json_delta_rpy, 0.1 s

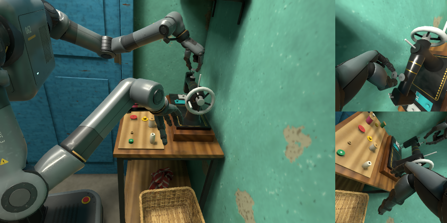R 520 -124 135, 30 -16 -94, 49 87 1, 96, tips 17 -13 122, 29 106 123, 6 107 125, -18 107 121. L 703 155 284, 21 15 -97, -79 61 -8, 10, tips 16 -27 124, 25 -63 125, 6 -44 67, -13 -42 60. Base. Camera 332 -662 548, 26 82 -50, 96 -25 10

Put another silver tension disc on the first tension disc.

{"left": {"position": {"x": 0.5, "y": -1.0, "z": -3.2}, "grip": 0.00}}
